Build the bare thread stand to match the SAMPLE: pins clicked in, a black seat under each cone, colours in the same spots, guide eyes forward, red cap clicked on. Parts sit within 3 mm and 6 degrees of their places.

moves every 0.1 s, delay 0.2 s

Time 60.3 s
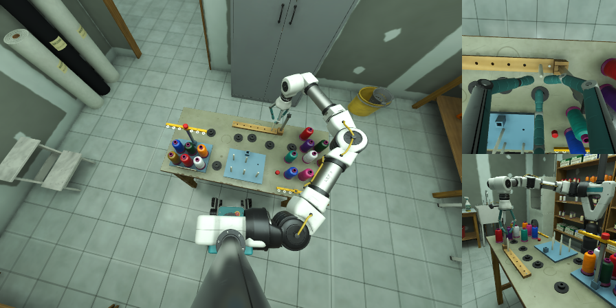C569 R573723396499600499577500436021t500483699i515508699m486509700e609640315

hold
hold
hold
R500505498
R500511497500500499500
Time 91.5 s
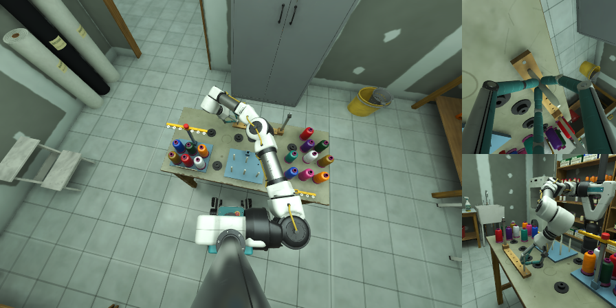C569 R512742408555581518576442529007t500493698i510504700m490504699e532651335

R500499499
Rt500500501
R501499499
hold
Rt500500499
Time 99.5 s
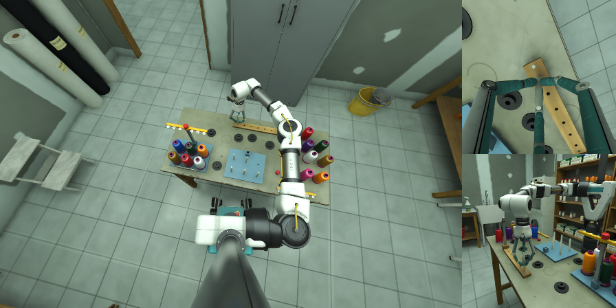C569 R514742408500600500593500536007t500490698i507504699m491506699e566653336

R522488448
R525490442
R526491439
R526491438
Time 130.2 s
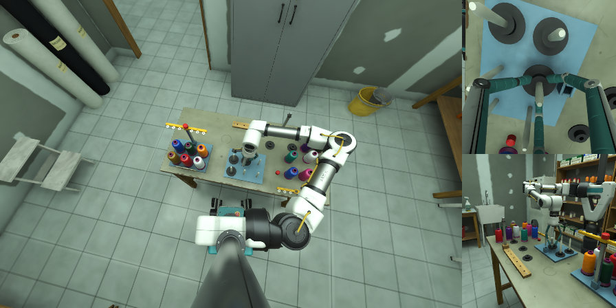C569 R525748336500600500546500589027t500480699i518510699m483509699e608651317

R499503499t500499500i501501500m499501500
Rt500498500i502501500m498501500
Rt500497500i504502500m497502500
Rt500497499m497502500
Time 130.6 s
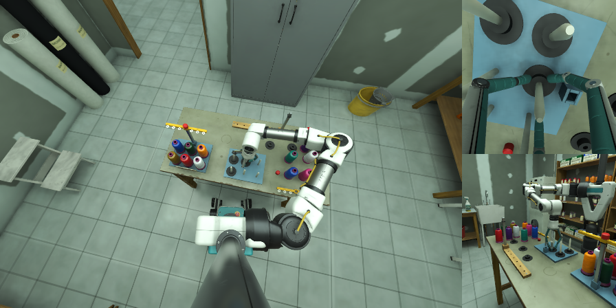C569 R525751336500600500546500589032t500477699i520512699m481511699e608652317

Ri504502500m497502500
R499496499
R499489499t500501500
R499476499t500500501i501500501
R499463499t500499502i500500501m499501501
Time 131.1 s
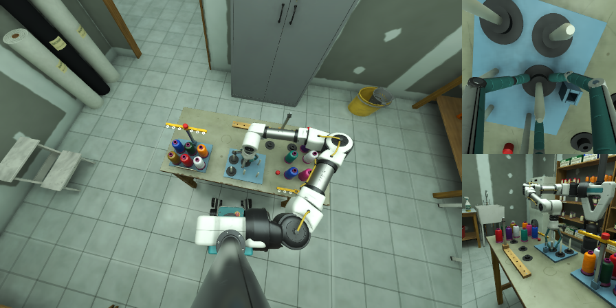C569 R526750336500600500546500589039t500475698i523514699m478513699e608652317

R499451499t500498501
R499444499e506473493
R499443500t500499500m499500500e504470493
R500449503
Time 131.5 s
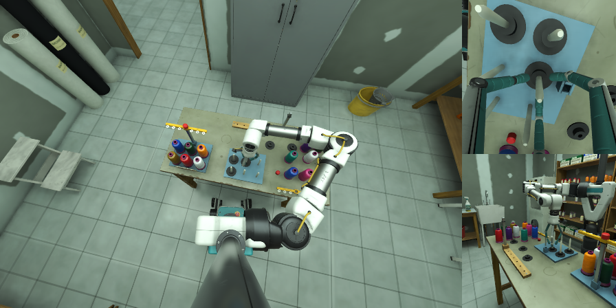C569 R525738336500600501546499589041t500474699i524514699m477514699e610645315

R501462510t500498500i501501500m499500500
R504479518
R508496530t500499500
R511510542
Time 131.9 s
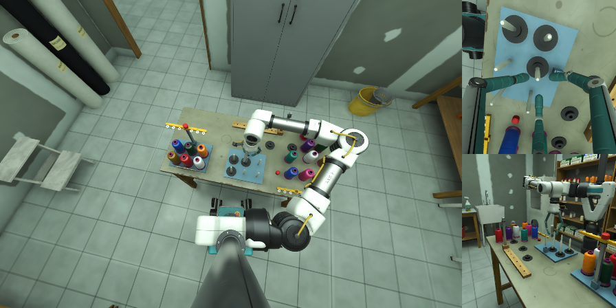C569 R526722338500600501546499589043t500472699i524514699m476514699e610638314

R514519551
R515523556
R516524558
R516524558e489514510
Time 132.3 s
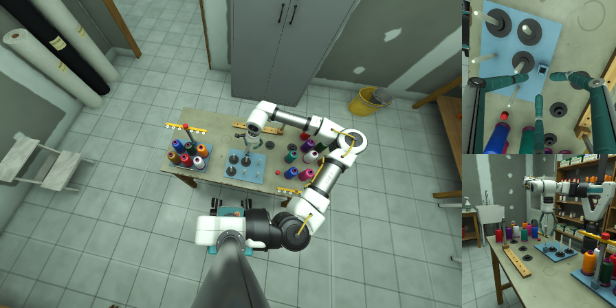C569 R530725353500600500546500589044t500472699i525514699m476514699e609642316

R515524555e488513510
R513524551e487513510
R511525540
R507527527
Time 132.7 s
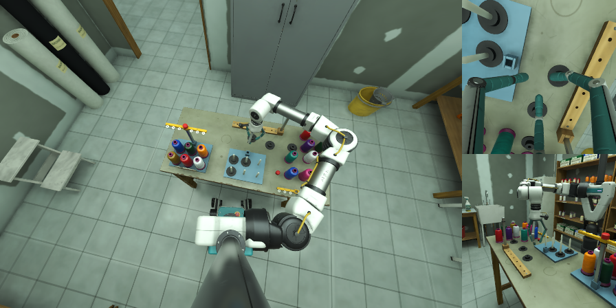C569 R536734372500600499546501589044t500472699i525515699m476514699e604646319

R504525515
R501519506
R500512502
hold
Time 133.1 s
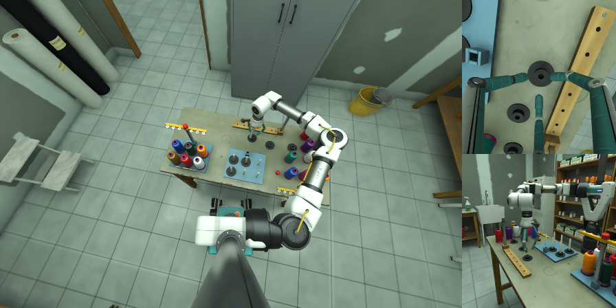C569 R539743381500600499546500589044t500472699i525515699m476514699e601651321

hold
hold
hold
hold
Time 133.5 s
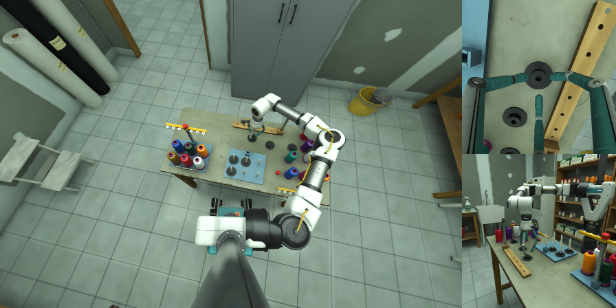C569 R539745382500600500546500589044t500472699i525515699m476514699e601652322

hold
R499498499
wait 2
R499504498
R499509498
R499516498
R499518499
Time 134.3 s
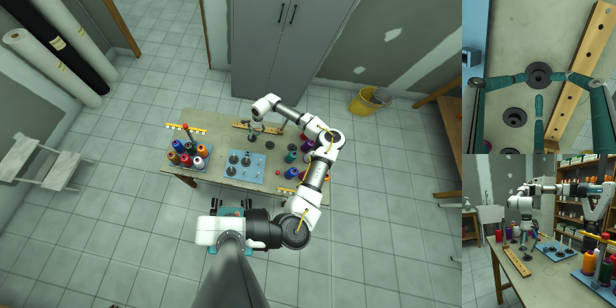C569 R539746382500600500546500589044t500472699i525515699m476514699e601653322

R499517499
R499512499500499500500t500502500i498498500m502499500
R499507499t500505500i496497500m504498500
hold
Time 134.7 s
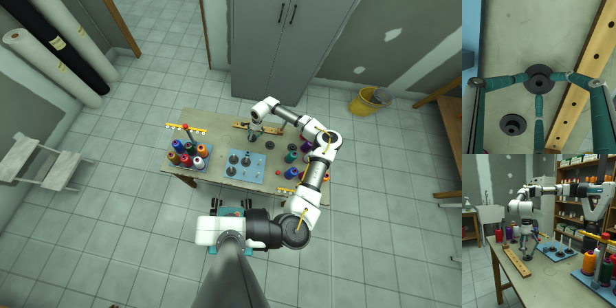C569 R539752382500600500545500589043t500472699i524514699m476514699e600656322

Rt500505500i496498500m504498500
Rt500504500i496498500m504497500
R499499499t500504500i496498500m504497500
Rt500501500i499500500m504497500
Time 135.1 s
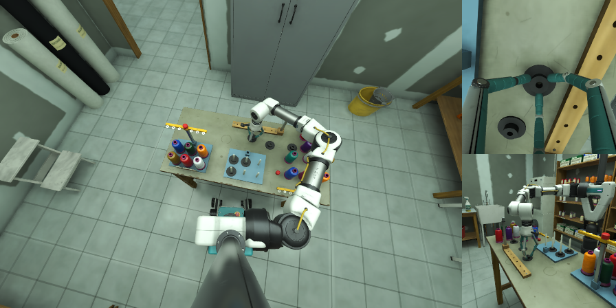C569 R539753382500600500545500589032t500478699i520511700m481511699e600656322

Rt500507498i491495497m509495497
Rt500514495i481489493m518490493
R499495499t500518494i477487491m522488491
R499487499i478487491m521487491
R498474498i478486491
